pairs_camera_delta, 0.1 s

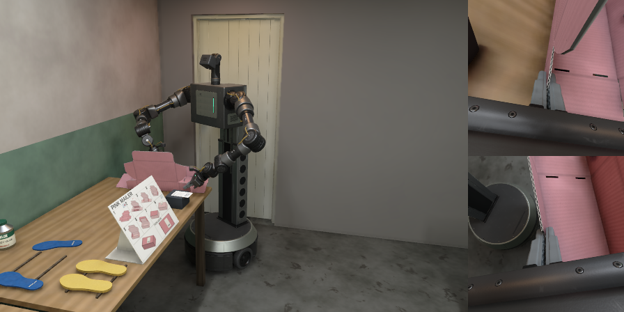R -436 78 2243, 55 83 8, -16 20 -97, 3. L -290 185 2098, -75 50 42, 16 -49 86, 2. Base. Camera 816, 1 -96 -28

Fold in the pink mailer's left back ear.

R: position x=+1 y=+38 z=+13 rotation rx=+4.0 ry=+0.1 rz=-0.2 grip=-3 | L: position x=-2 y=+4 z=-1 rotation rx=+2.5 ry=+0.5 rz=+0.3 grip=-2 | base forward=+0 left=+0 turn_left=+0.0
